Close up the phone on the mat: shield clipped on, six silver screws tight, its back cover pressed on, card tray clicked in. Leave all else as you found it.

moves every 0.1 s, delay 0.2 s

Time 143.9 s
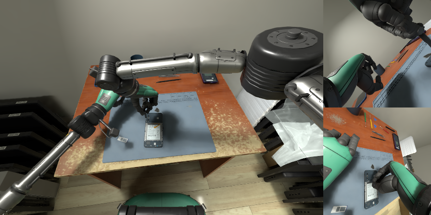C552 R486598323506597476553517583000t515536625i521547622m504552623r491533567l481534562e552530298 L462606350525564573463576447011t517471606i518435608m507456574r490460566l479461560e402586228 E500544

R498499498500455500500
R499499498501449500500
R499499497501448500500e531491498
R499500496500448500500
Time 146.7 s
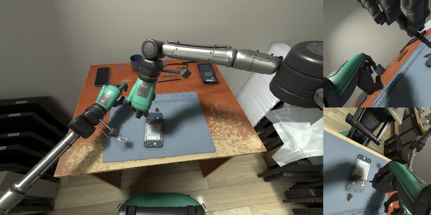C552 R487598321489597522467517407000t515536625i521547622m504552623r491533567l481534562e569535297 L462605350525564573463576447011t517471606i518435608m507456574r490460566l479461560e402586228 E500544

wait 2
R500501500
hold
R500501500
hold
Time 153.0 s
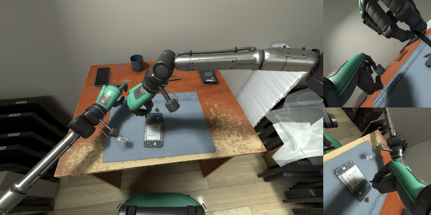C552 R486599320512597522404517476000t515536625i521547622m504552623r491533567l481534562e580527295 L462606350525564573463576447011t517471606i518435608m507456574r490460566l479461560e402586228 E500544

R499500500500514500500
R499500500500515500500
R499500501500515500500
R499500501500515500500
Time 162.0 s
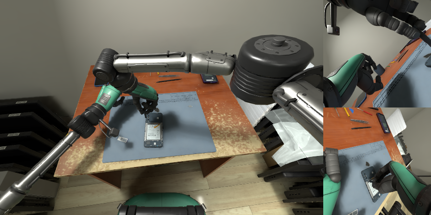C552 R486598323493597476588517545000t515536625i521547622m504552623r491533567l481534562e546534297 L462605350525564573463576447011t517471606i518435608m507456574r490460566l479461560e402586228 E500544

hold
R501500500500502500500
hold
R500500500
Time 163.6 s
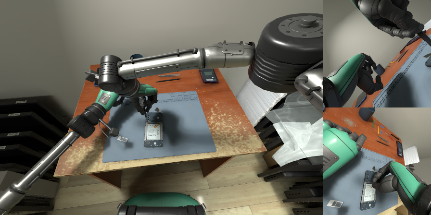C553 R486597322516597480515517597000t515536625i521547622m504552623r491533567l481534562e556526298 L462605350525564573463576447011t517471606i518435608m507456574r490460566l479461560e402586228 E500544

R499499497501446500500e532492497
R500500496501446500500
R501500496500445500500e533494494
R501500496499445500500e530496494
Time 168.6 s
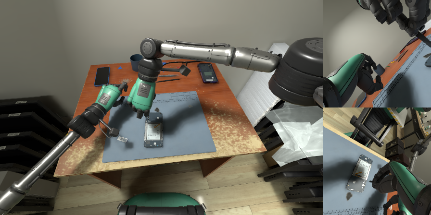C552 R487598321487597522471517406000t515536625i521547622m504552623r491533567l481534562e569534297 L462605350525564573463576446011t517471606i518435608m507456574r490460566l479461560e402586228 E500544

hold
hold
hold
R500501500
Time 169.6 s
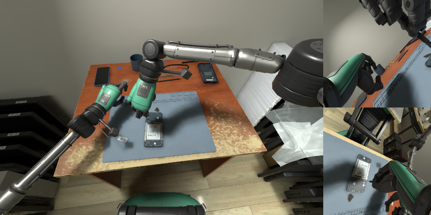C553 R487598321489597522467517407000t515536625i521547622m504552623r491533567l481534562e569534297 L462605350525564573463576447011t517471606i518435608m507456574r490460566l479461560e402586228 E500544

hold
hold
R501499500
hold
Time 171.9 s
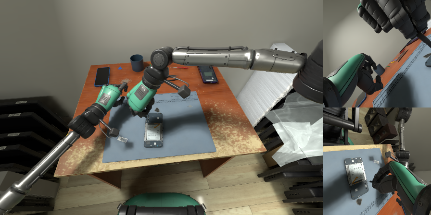C552 R487599320503597525421517441000t515536625i521547622m504551623r491533567l481534562e578531295 L462605350525564573463576447011t517471606i518435608m507456574r490460566l479461560e402586228 E500544

R499500500500512500500
R500500500500507500500
R500500500
hold
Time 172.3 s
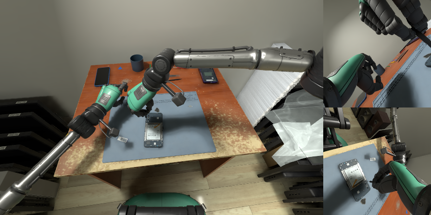C552 R486599320508597524411518458000t515536625i521547622m504551623r491533567l481534562e579529295 L462605350525564573463576447011t517471606i518435608m507456574r490460566l479461560e402586228 E500544

hold
R499500500500505500500
R499500500500510500500
R499500500500515500500
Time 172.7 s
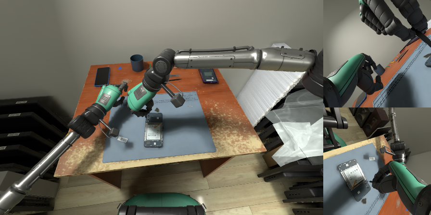C552 R486599320508597524410517460000t515536625i521547622m504551623r491533567l481534562e579529295 L462605350525564573463576447011t517471606i518435608m507456574r490460566l479461560e402586228 E500544

R499500500500517500500e501490500
R499500500500519500500
R499500500500520500500
R499500500500520500500
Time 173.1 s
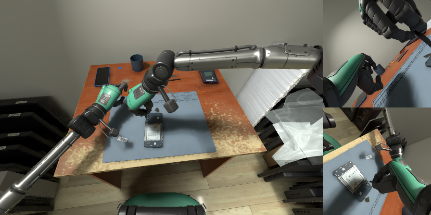C552 R486599320514597521403518482000t515536625i521547622m504551623r491533567l481534562e580525295 L462605350525564573463576447011t517471606i518435608m507456574r490460566l479461560e402586228 E500544

R499500500500520500500
R498500501500520500500e495491501
R498500501500520500500
R499500501500520500500
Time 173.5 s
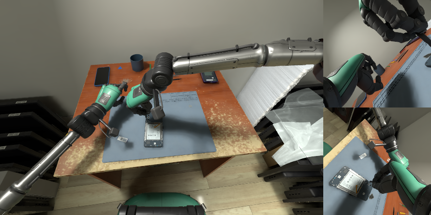C552 R486598320519597517402518509000t515536625i521547622m504552623r491533567l481534562e579522295 L462605350525564573463576447011t517471606i518435608m507456574r490460566l479461560e402586228 E500544

R499500501500520500500
R499500501500519501500
R499500501500519500500
R499500501500520500500
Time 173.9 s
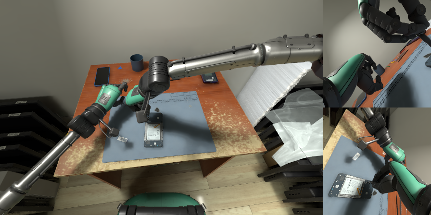C552 R485599321523597511408517536000t515536625i521547622m504552623r491533567l481534562e576521296 L462605350525564573463576447011t517471606i518435608m507456574r490460566l479461560e402586228 E500544

R499500501500520500500e491498502
R499501501500517500500
R500500500500513500500
R500500500500507500500
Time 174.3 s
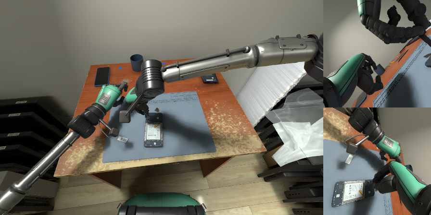C552 R485599321525597504422517560000t515536625i521547622m504551623r491533567l481534562e573521296 L462605350525564573463576447011t517471606i518435608m507456574r490460566l479461560e402586228 E500544

R500500500500503500500
hold
hold
R500500500500504500500
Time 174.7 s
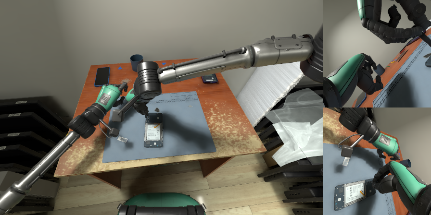C552 R485599321525597503425517564000t515536625i521547622m504552623r491533567l481534562e572521297 L462605350525564573463576447011t517471606i518435608m507456574r490460566l479461560e402586228 E500544

R500501500500509500500
R500500501500515500500
R500500502500518500500
R500500502500520500500
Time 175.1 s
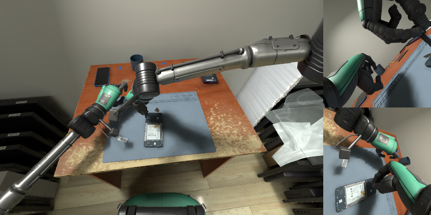C552 R485599321525597500433517572000t515536625i521547622m504551623r491533567l481534562e571522297 L462605350525564573463576447011t517471606i518435608m507456574r490460566l479461560e402586228 E500544

R500501501500520500500e488499502
R500500501500520500500
R500500501500519500500
R500500501500519500500
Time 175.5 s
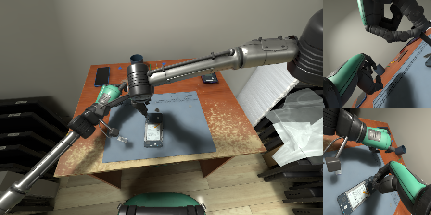C552 R485599321524597493455517588000t515536625i521547622m504551623r491533567l481534562e566522298 L462605350525564573463576447011t517471606i518435608m507456574r490460566l479461560e402586228 E500544

R500500501500519500500
R500500501500520500500
R501500501500520500500
R501500502500520499500e487501501
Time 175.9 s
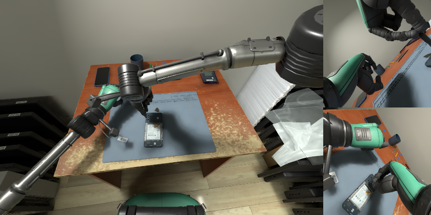C552 R485599322521597487480517596000t515536625i521547622m504552623r491533567l481534562e562523298 L462605350525564573463576447011t517471606i518435608m507456574r490460566l479461560e402586228 E500544

R501500501500519499500
R500500501500519500500
R500500501500519500500
R501500501500517500500
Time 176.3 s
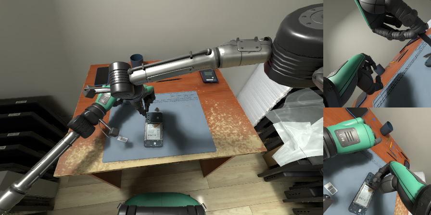C553 R485598322517597482507517598000t515536625i521547622m504552623r491533567l481534562e557524298 L462605350525564573463576447011t517471606i518435608m507456574r490460566l479461560e402586228 E500544

R501500501500513500500
R501500500500507500500
hold
hold
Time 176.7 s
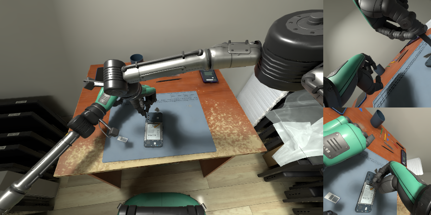C553 R485598322513597479525517595000t515536625i521547622m504552623r491533567l481534562e555526298 L462605350525564573463576447011t517471606i518435608m507456574r490460566l479461560e402586228 E500544

R500500500500500500500
hold
R500500500500502500500
R500500500500506500500
R501500500500511500500e495500499
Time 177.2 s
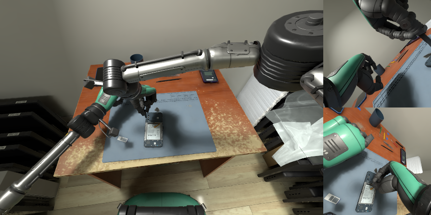C553 R485598322513597479527517595000t515536625i521547622m504552623r491533567l481534562e555526298 L462605350525564573463576447011t517471606i518435608m507456574r490460566l479461560e402586228 E500544

R501500500500515500500
R501500500500518500500
R501501501499519500500
R501500501499518500500
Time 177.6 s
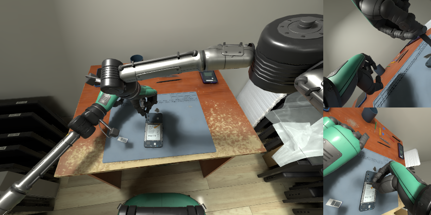C552 R486599323509597477544517588000t515536625i521547622m504552623r491533567l481534562e552527298 L462606350525564573463576447011t517471606i518435608m507456574r490460566l479461560e403586228 E500544

R501500501500518500500
R501500500500518500500
R501500500500518500500e492502500
R502500500500518500500
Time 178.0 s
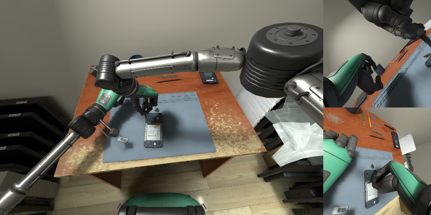C552 R486599323502597475565517574000t515536625i521547622m504552623r491533567l481534562e549530298 L462606350525564573463576447011t517471606i518435608m507456574r490460566l479461560e403586228 E500544

R502500501500518500500
R501500501500518500500e496514498
R502501500500518500500
R502501499500518500500
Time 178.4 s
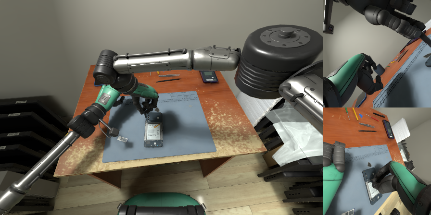C553 R486598323496597475581517555000t515536625i521547622m504552623r491533567l481534562e547531298 L462605350525564573463576447011t517471606i518435608m507456574r490460566l479461560e402586228 E500544

R502500500500518500500
R501500500500517500500
R501500500499514500500
R501500500500509500500
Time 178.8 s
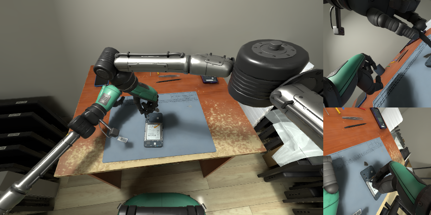C552 R486599323490597477593518533000t515536625i521547622m504552623r491533567l481534562e546535297 L462605350525564573463576447011t517471606i518435608m507456574r490460566l479461560e402586228 E500544

R500500500500504499500
R500500499
R500501499500500500500
hold
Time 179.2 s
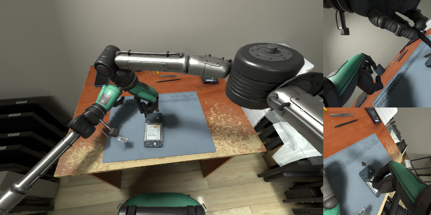C552 R486599323489597478595517525000t515536625i521547622m504552623r491533567l481534562e545536297 L462605350525564573463576447011t517471606i518435608m507456574r490460566l479461560e402586228 E500544

R500500500
hold
R500499500500501500500
R500498499
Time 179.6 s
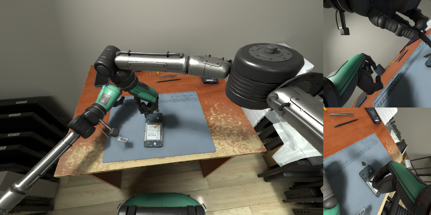C552 R487599323488597478595517525000t515536625i521547622m504552623r491533567l481534562e545536297 L462605350525564573463576447011t517471606i518435608m507456574r490460566l479461560e402586228 E500544

R500497499500498500500
R500497499500492500500
R499498500500482500500
R498499500500471500500e506489502
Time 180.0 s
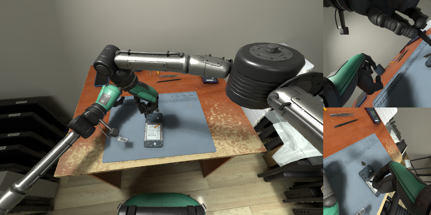C552 R487598323489597478594517529000t515536625i521547622m504552623r491533567l481534562e546536297 L462605350525564573463576447011t517471606i518435608m507456574r490460566l479461560e402586228 E500544

R497499500500459500500e509478503
R497499500500451500500
R497499499501447500500
R498500498501446500500
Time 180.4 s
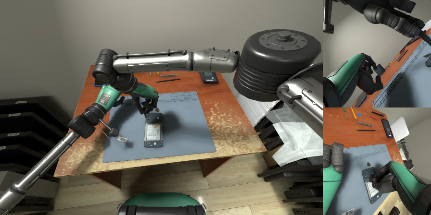C552 R486598323502597475567517572000t515536625i521547622m504552623r491533567l481534562e549529298 L462605350525564573463576447011t517471606i518435608m507456574r490460566l479461560e402586228 E500544

R498500497500445500500
R498499497500445500500
R498499497500445500500e532490498
R499500497500445501500
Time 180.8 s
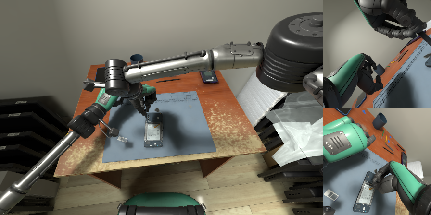C552 R485598322521597485490517598000t515536625i521547622m504552623r491533567l481534562e560526298 L462605350525564573463576447011t517471606i518435608m507456574r490460566l479461560e402586228 E500544

R500500497500446501500e532493495
R501500496500446500500
R501499496500445500500
R502500497500445500500e524499494
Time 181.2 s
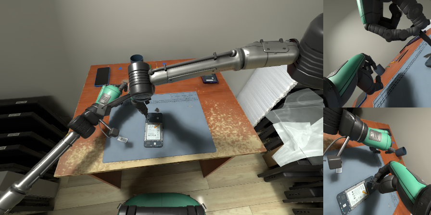C552 R486598321526597501432518571000t515536625i521547622m504552623r491533567l481534562e572523297 L462605350525564573463576447011t517471606i518435608m507456574r490460566l479461560e402586228 E500544

R503500498500447501500
R503499499500450501500
R502500499499451500500
R502500499499450500500
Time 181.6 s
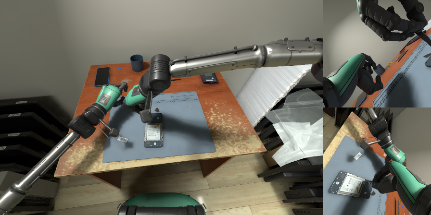C552 R486598320519597518402518506000t515536625i521547622m504552623r491533567l481534562e580524295 L462606350525564573463576447011t517471606i518435608m507456574r490460566l479461560e402586228 E500544

R503500500499448500500
R504500501500446500500e488518503
R503500501500445500500e479513505
R503500501500445500500
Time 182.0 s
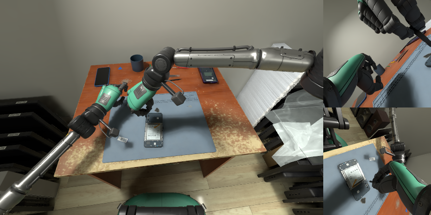C552 R487598321503597525421518441000t515536625i521547622m504552623r491533567l481534562e578531295 L462605350525564573463576447011t517471606i518435608m507456574r490460566l479461560e402586228 E500544

R502500501500450500500
R502500502500458500500e473502505
R501500501500474500500
R501500501501492499500
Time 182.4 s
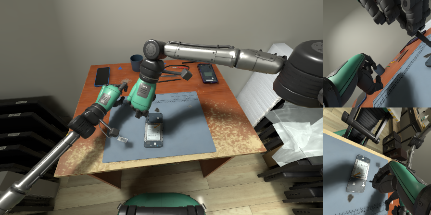C552 R487598321485597520482517403000t515536625i521547622m504552623r491533567l481534562e568535297 L462606350525564573463576447011t517471606i518435608m507456574r490460566l479461560e402586228 E500544

R500501500501504499500
R500501499500509500500
R500501499500510500500
R500501500500509500500
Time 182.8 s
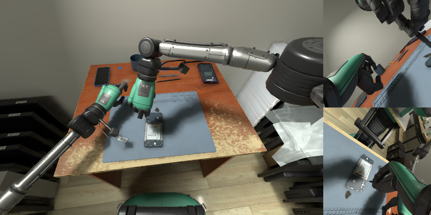C552 R487598321486597521479518404000t515536625i521547622m504552623r491533567l481534562e567534297 L462605350525564573463576447011t517471606i518435608m507456574r490460566l479461560e402586228 E500544

R499501500500506500500
hold
hold
hold
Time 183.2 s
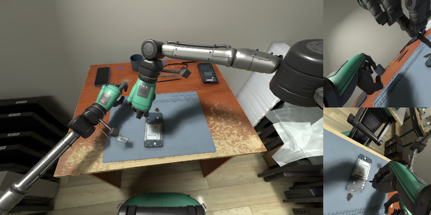C552 R487598321488597522471517406000t515536625i521547622m504552623r491533567l481534562e568535297 L462605350525564573463576447011t517471606i518435608m507456574r490460566l479461560e402586228 E500544

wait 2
R501501499500504500500
R500501499500509500500
R500501498500515500500
R500500499500518500500
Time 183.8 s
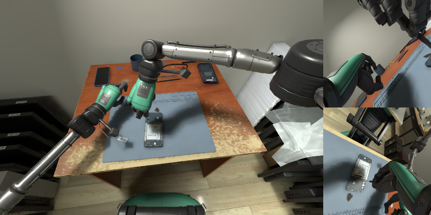C552 R487599321488597522468517407000t515536625i521547622m504552623r491533567l481534562e570535297 L462605350525564573463576447011t517471606i518435608m507456574r490460566l479461560e402586228 E500544

R500500498500519500500e512495498
R499500499500519500500
R498500499500519500500
R498500500500519500500
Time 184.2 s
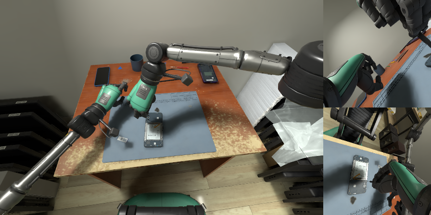C552 R487599320494597525446518418000t515536625i521547622m504552623r491533567l481534562e574533296 L462605350525564573463576447011t517471606i518435608m507456574r490460566l479461560e402586228 E500544

R499500500500519500500
R499500499500519500500
R499500499500519501500e507492498
R498500500500519501500
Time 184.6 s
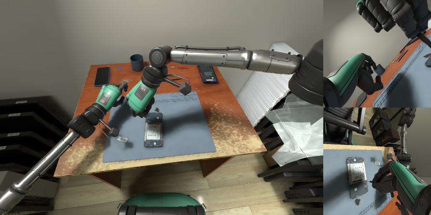C552 R487599320501597525426518435000t515536625i521547622m504552623r491533567l481534562e577532295 L462605350525564573463576447011t517471606i518435608m507456574r490460566l479461560e402586228 E500544

R499500500500517500500
R499501500500513500500
R500500500500507500500
R500500500
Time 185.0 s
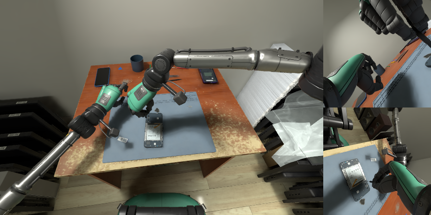C552 R486599320507597524412518455000t515536625i521547622m504552623r491533567l481534562e579530295 L462606350525564573463576447011t517471606i518435608m507456574r490460566l479461560e402586228 E500544

hold
hold
R500500500500505500500
R500500500500510500500
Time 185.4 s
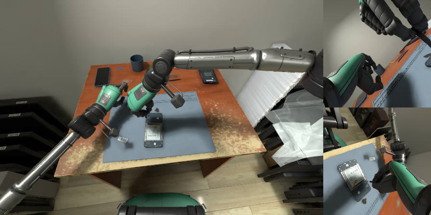C552 R486599320508597524411517459000t515536625i521547622m504551623r491533567l481534562e579529295 L462606350525564573463576447011t517471606i518435608m507456574r490460566l479461560e402586228 E500544

R499500500500515500500
R498500500500517500500
R499500500500519500500e498488501
R499500500500520500500
